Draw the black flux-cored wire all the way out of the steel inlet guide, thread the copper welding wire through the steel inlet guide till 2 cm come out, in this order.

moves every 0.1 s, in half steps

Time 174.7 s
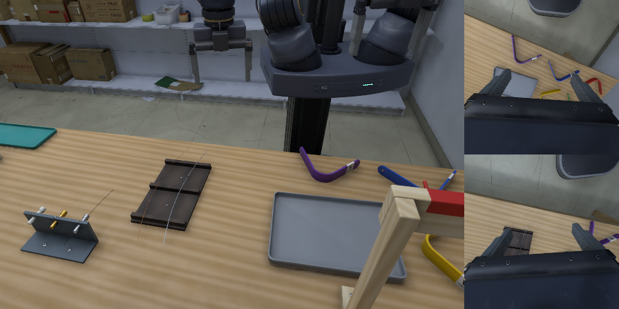C538 R491577414500600500600500507110e505475478 L572555392500600500600500508110e619480453

R502498501 L502498501
B501496500
B504486500
B509472500
B513459499
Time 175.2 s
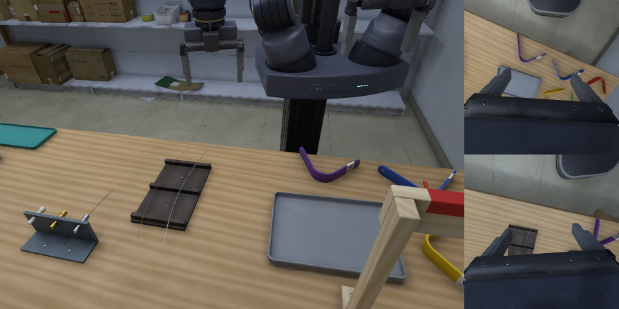C538 R484577411500600500600500507110e499475475 L565555389500600500600500508110e614480451

B516450499
B518443500
B518442500
B518444499
L504498505 B516449499
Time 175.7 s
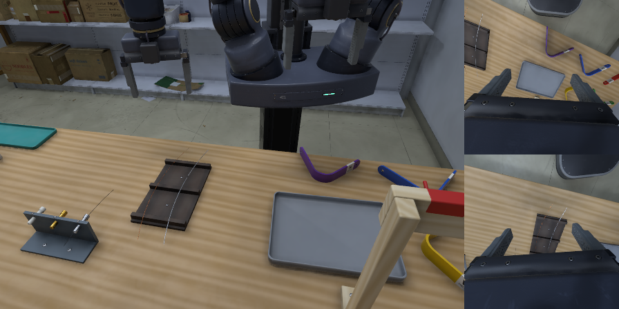C538 R454577400500600500600500507110e471475464 L535555378500600500600500507110e586480439

B513457499
B509470500
B505484500
hold
hold
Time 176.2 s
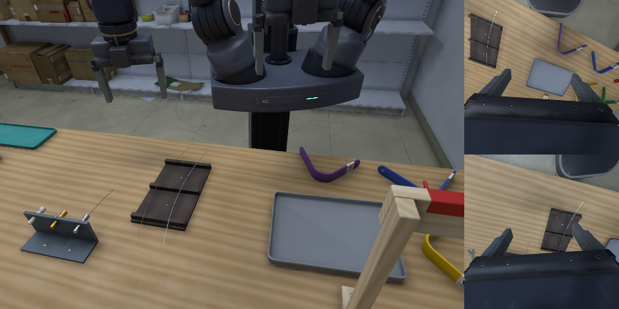C538 R444577396500600500600500507110e458475460 L525555374500600500600500507110e573480434

hold
hold
R499500502 L499500502
hold
hold
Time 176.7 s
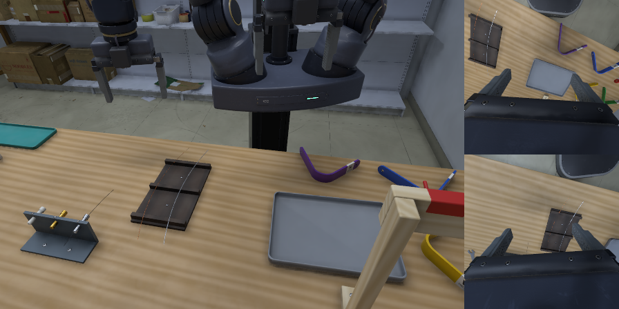C538 R444577396500600500600500507110e458475459 L525555374500600500600500507110e572480434

hold
R500500500500500500460
R497504491500502500460
R493508475499506502460
R485516455497510501500
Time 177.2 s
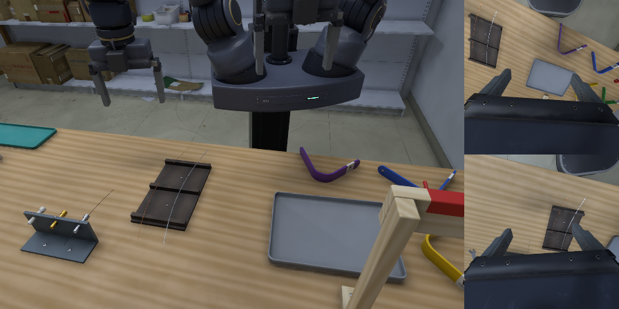C538 R443579392500600500600500504110e457475456 L525555374500600500600500507110e572480434

R479524439497512501500
R473532426497514501500
R470534416497516501460
R468536412494518501460
R468536412494518501460
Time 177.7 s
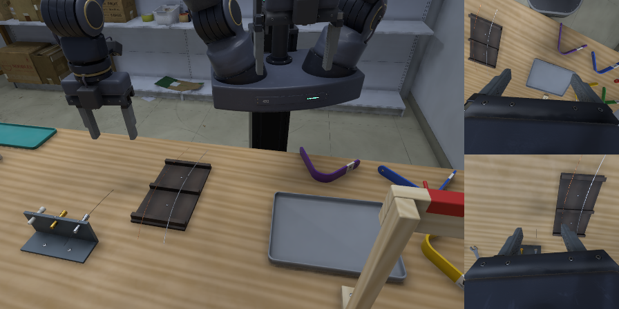C538 R435588371500600498599500490070e452483436 L525555374500600500600500507110e572480434

R470538414496516502460
R470542416496516502460
R475546427497514501472
R478550441497510501500
R485556458497506501500
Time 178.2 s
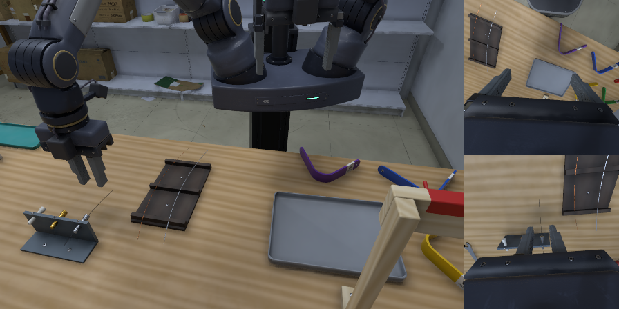C538 R428601351499600496598500478028e448497417 L525555374500600500600500507110e572480434

R489558473
R496550485
R497536493
R500528500
R502522501
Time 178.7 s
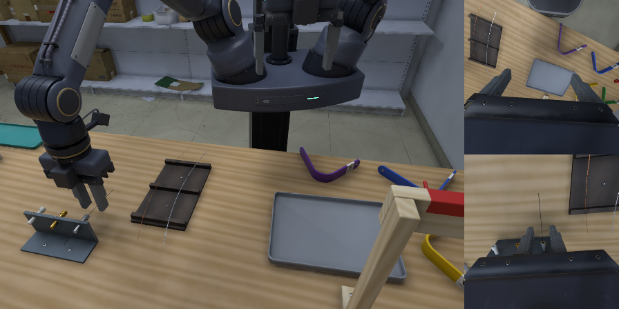C538 R426612348499600495597500477028e446506410 L525555374500600500600500507110e573480434

R503512502
hold
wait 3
R502496501
R503494502
hold
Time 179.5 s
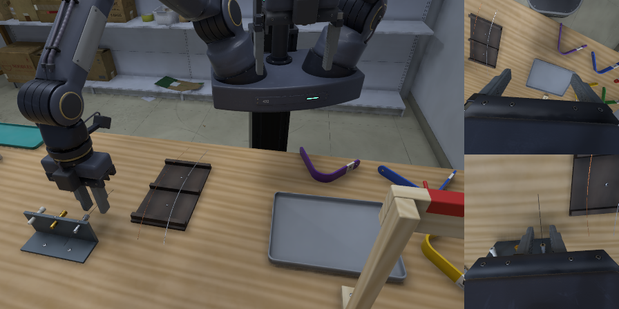C538 R427613348499600495597500477028e446506410 L525555374500600500600500507110e572480434

hold
R501498503
hold
R501498503500500500472
hold
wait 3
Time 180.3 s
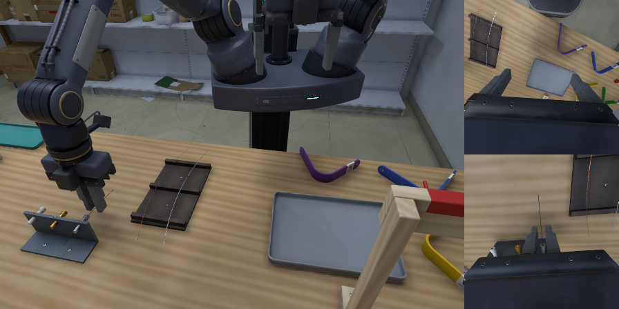C538 R427613348499600495597500478007e446506410 L525555374500600500600500507110e572480434

hold
hold
hold
R504498508
R506498519
R509496533
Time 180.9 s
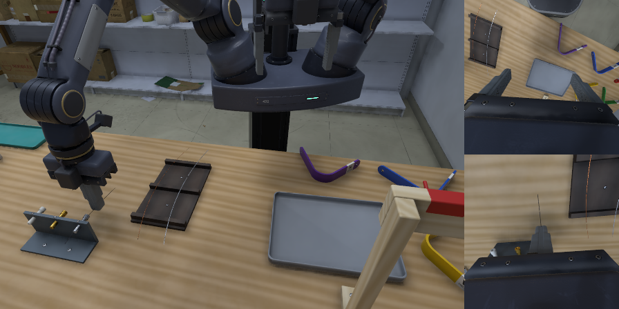C538 R427613349499600495597500478000e446505410 L525555374500600500600500507110e572480434

R511498544
R513498548
R513498548
R512496550
R511496551499502502500
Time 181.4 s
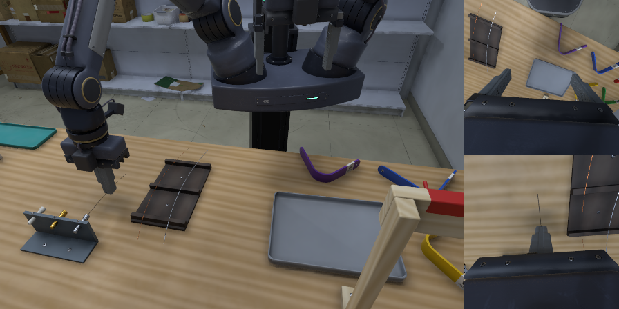C538 R430613361499600495597500478000e447498417 L525555374500600500600500507110e572480434

R511498544
R511498534500500500500
R507498522
hold
R502498504
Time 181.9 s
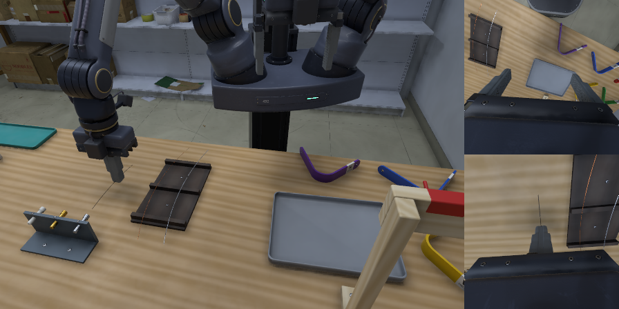C538 R431613369499600495597500477000e447495421 L525555374500600500600500507110e572480434

hold
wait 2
R490500508503500499500
R475502512506500499500
R459506518509500497500
R448510523511500498500
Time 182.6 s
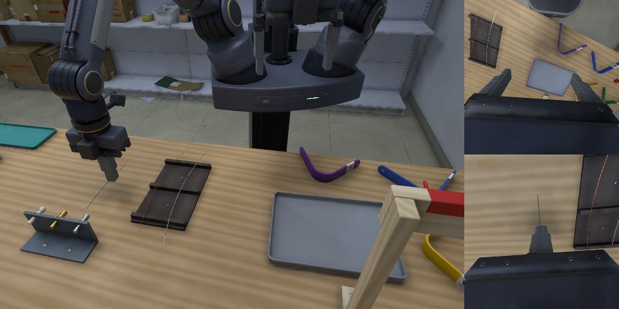C538 R426614371500600499597500477000e445497420 L525555374500600500600500507110e572480434

R454520522511500498500
R466530518508500498500
R484530509
R495526504
R502518501
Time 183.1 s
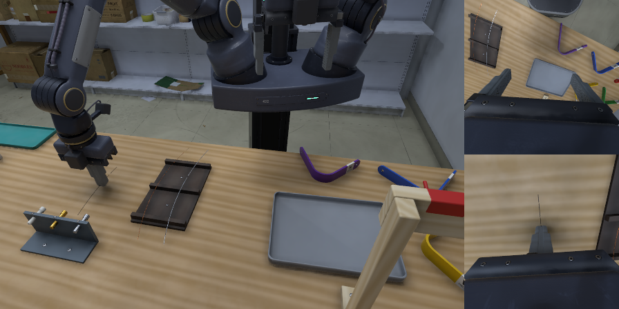C538 R419621374501600505597500477000e440503417 L525555374500600500600500507110e573480434

R502512501
R501506503
hold
R503498502
hold
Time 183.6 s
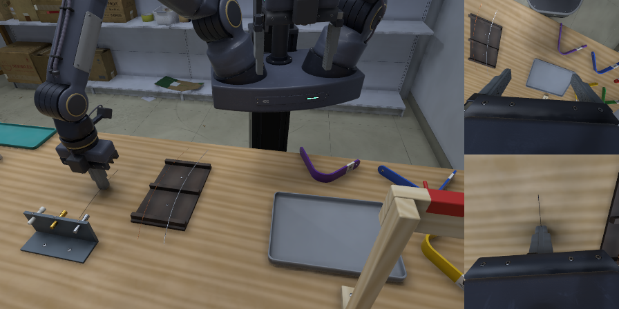C538 R418623374501600505597500477000e440504417 L525555374500600500600500507110e572480434

hold
R502498501500500500528
hold
hold
hold
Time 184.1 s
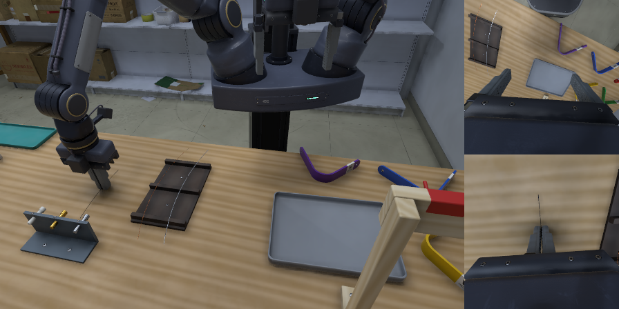C538 R419623374501600505597500477010e440504417 L525555374500600500600500507110e572480434

hold
hold
hold
hold
R501480503
R504462501
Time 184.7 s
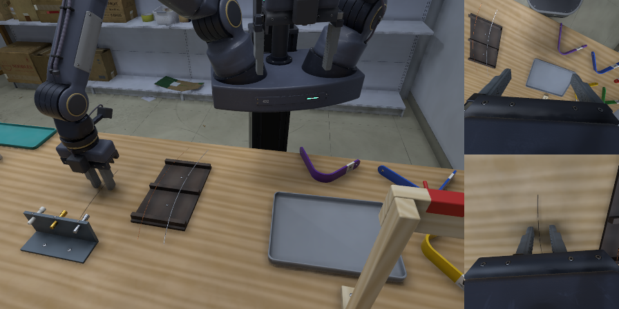C538 R419622374501600505597500477028e440504417 L525555374500600500600500507110e572480434

R520444489497498501500
R539436476497494501500
R563452458497490501500
R585474444497488501500
R592490440497488501500
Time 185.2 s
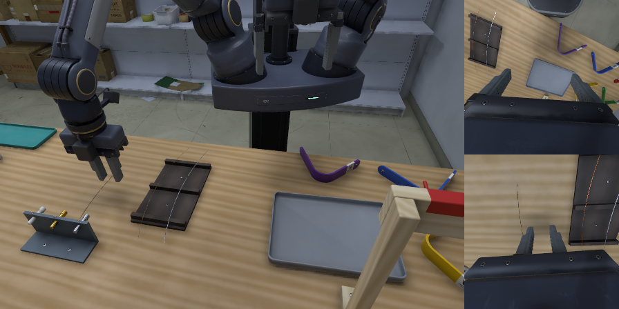C538 R431610365501600503599500483028e447497418 L525555374500600500600500507110e572480434

R591496439494488501500
R581508446494488501500
R566518458497490501500
R537532477498494499500
R516540491
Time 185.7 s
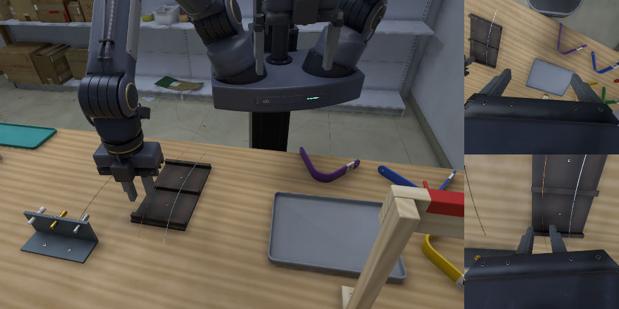C538 R449614353500600500600500492028e455501409 L525555374500600500600500507110e572480434

R503536499
R502524501
R501512503
R501502503
hold
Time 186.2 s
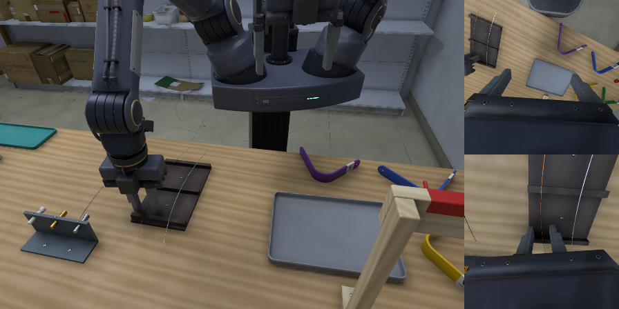C538 R449620353500600500600500492028e454504406 L525555374500600500600500507110e572480434

hold
R502496501500500500472
hold
hold
hold
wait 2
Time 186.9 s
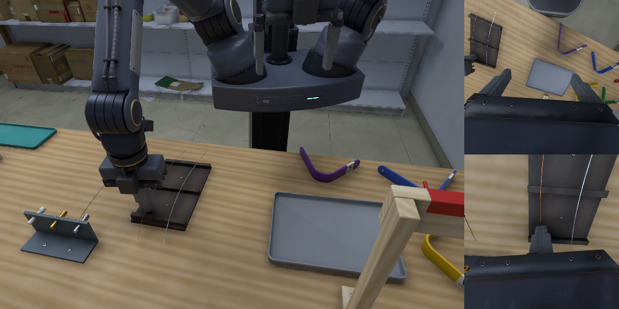C538 R449620353500600500600500492000e454504406 L525555374500600500600500507110e572480434

R502496504
R501484506499502502500
R498470511497506501500
R491460520497512501500
R478460531497516501500e489470536
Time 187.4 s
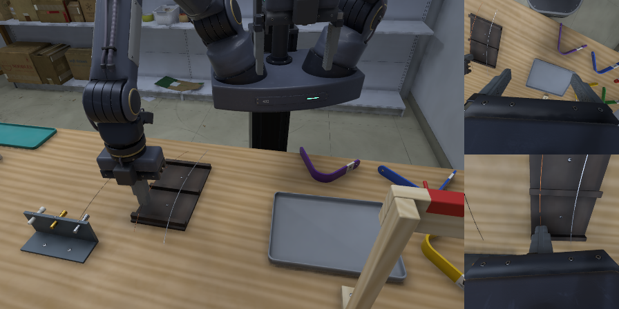C538 R449615355500600499599500488000e454500410 L525555374500600500600500507110e572480434

R458470537497516501500e479476537
R438484540497514501500e473486535
R435496538497512501500e475494526
R441498530499510502500e476500520
R455496515499506502500
